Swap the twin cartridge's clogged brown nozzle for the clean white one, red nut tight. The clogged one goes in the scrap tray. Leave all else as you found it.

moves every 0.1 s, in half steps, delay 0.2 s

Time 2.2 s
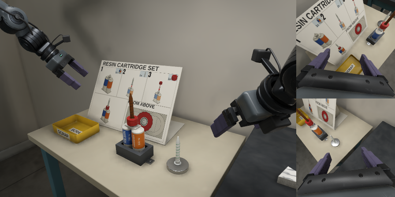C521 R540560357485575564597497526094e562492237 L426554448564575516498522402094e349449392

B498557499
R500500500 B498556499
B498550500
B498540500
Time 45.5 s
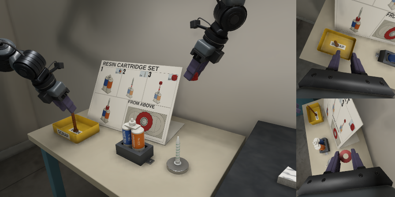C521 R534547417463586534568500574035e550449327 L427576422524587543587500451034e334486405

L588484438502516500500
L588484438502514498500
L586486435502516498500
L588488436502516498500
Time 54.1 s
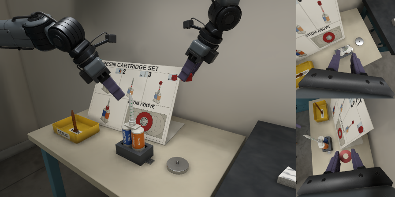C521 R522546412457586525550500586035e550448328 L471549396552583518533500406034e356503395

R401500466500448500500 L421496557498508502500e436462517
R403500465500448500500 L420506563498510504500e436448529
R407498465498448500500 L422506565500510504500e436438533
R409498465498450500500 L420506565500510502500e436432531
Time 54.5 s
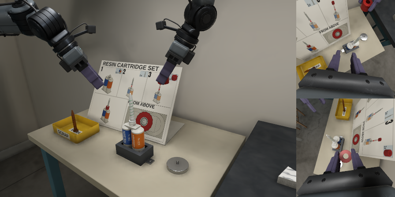C521 R503546406451587509518499598035e546445335 L456547407552584515528500404034e341495398

R417500468500454500500 L420506563500510502500
R433504474500462500500 L420504563500508504500
R460516483500476500500 L422504565500508502500
R477530491500488500500 L422506564498510502500
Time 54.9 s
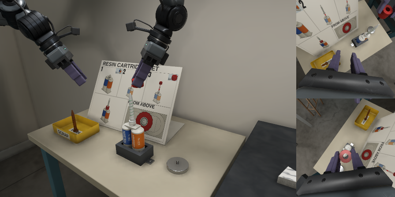C521 R485547399451587492483500599035e538442344 L438548422551586511521500402034e328479405

R491540495 L425506558498510502500
R498540500500498500500 L433504557500508502500
R500532500 L451502541502506502500
R500522500 L471502525
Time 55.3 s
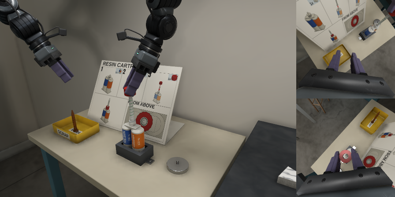C521 R482554398451587488477500597035e534447347 L421550435550586507514500401034e320462409

L487502511
R502502500
hold
hold
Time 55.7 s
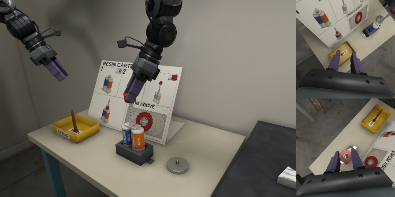C521 R482557398451587489477500597035e533449348 L417550439550586507513500401034e319458410

hold
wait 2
R500512500
R500528500
R498546500
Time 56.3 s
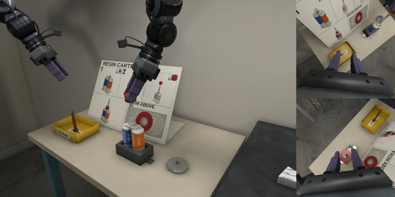C521 R483558398452587489477500597035e532449348 L418550439550586507513500401034e319459410

R500558500
R500556500
R500548500
R500532500
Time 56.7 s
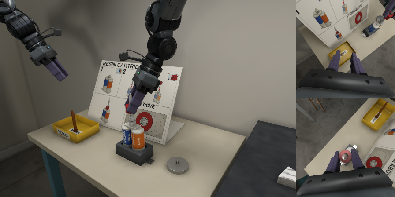C521 R482571398451587488477500597035e527457349 L417550439550586507513500401034e319459410

R500520500
R502516500
R500514500
hold
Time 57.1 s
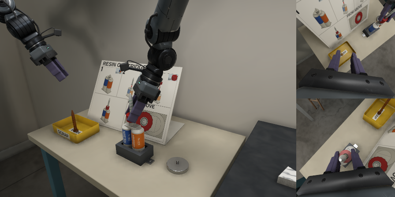C521 R482576398451587488477500597035e524461350 L418550439550586507513500401034e319459410

R500504500
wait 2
R500504500500514500500
R500506502500534500500
R498506502500560500500
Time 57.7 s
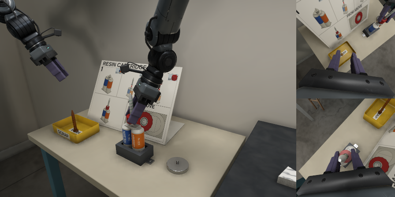C521 R482576398451587489478500598035e525462349 L417550439550586507513500401034e319459410

R500506504500584500500e571540408
R499506506500600500500
R501506506500608500500
R503504506500612500500
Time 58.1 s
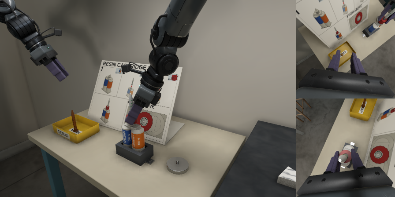C521 R482576399452587514529500596035e539469331 L418550439550586507513500401034e319459410

R504504504500612500500
R506504505500612502500
R506504505500612502500
R506504503500610500500
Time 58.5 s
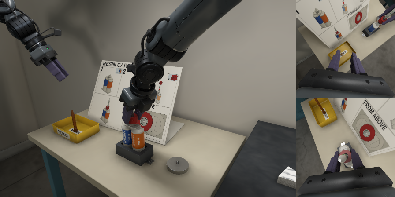C521 R484576400484587547595500532035e540481315 L418550439550586507513500401034e319459410

R506504501502610500500
R506504501502612500500
R506504499500612502500
R504504498502612502500
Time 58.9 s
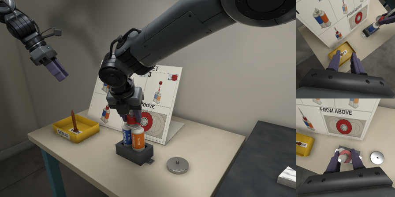C521 R485576400520587546592499461035e526495313 L418550439550586507513500401034e319459410

R504504496502612500500
R503504494502610500500
R503504494502610500500
R501504494502606500500
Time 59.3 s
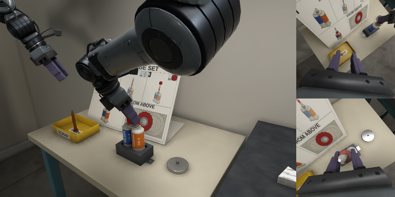C521 R486576399548587515531500405035e503505318 L417550439550587507513500401034e319459410

R501504494502594500500
R498504496502568500500
R498504498502544500510
R500504498502522500500
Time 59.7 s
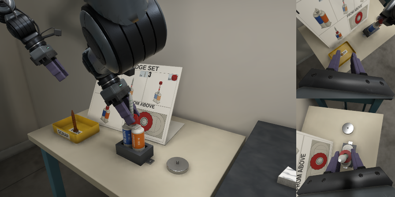C521 R486576398546586479458500409035e488503327 L418550439550586507513500401034e319459410

hold
R500502500
R500498502500498500500
R500498502500486500500
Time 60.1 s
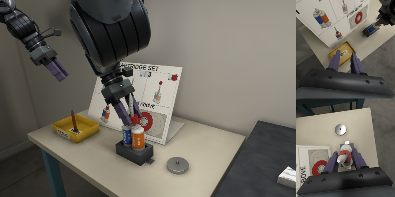C521 R486577397542587473446500416045e487503329 L417550439550586507513500401034e319459410

R502500502500470500500
R504502502500442500500
R504500504500416500500
R502500504500400500500
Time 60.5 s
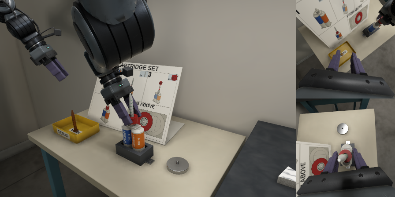C521 R486577398546587481462500408045e491504325 L417550439550586507513500401034e319459410

R501500506500394500500
R499500506500392500500e596484455
R497500506500390500500
R497500506500390502500
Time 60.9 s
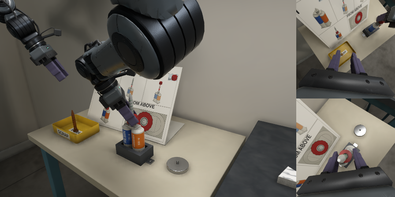C521 R486576399545586523547500412045e510503315 L417550439550586507513500401034e319459410

R497498506500392502500
R495498506500392502500
R496500504500390502500
R496498504500390502500
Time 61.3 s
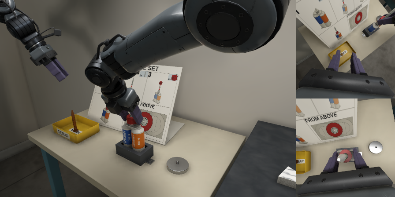C521 R485576399517587547594499466045e532490313 L418550439550586507513500401034e319459410

R496498502500390500500
R494498501500390500500
R496498502500390502500
R498496502500390502500
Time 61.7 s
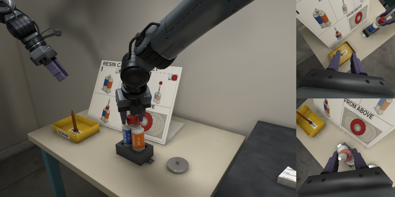C521 R483577399477587544588499548045e541476319 L418550439550586507513500401034e319459410

R498496500500392502500
R498498500500396502500
R500498502500406500500
R502496504500432500500
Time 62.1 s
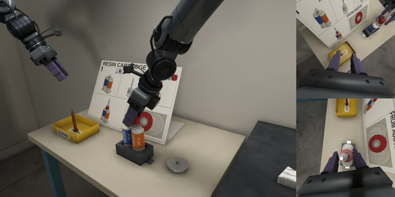C521 R483577398451587512524500597045e534466338 L418550439550586507513500401034e319459410

R500496504500458500460
R500498500500480500460
R500500502500494500460
R500500502500498500460
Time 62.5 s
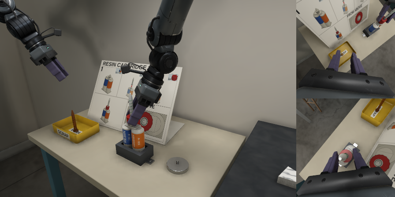C521 R483576398451586489478500598045e524462349 L418550439550586507513500401034e319459410

R500500502500500500490
R500500500500500498490
R500500500500500498490
hold
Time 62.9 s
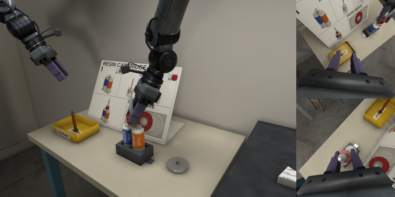C521 R483576398451586488477500597034e523462350 L418550439550586507513500401034e319459410

hold
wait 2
R500500502500514500500
R500500502500534500500
R500502502500560500500
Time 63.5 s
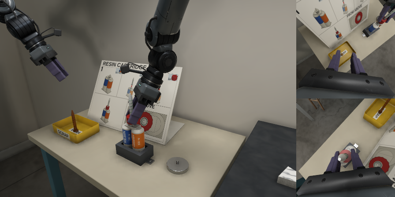C521 R483576398451586490481500598034e524462349 L417550439550586507513500401034e319459410

R502502504500584500500
R502502504500600500500
R502502504500608500500
R504502504500610500500
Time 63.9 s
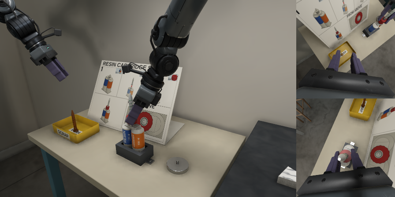C521 R483576399452587515529500596034e539469331 L418550439550586507513500401034e319459410

R504502504500610500500
R504502504500610500500
R506502503500610500500
R506502503500610502500
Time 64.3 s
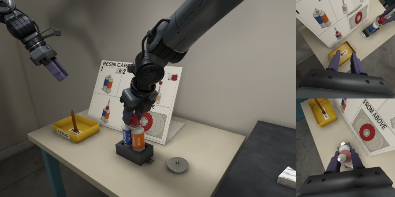C521 R483576399479587546591500542034e540481315 L417550439550586507513500401034e319459410

R506502501500610502500
R504500498500610500500
R502502496500610500500
R502502496500610500500
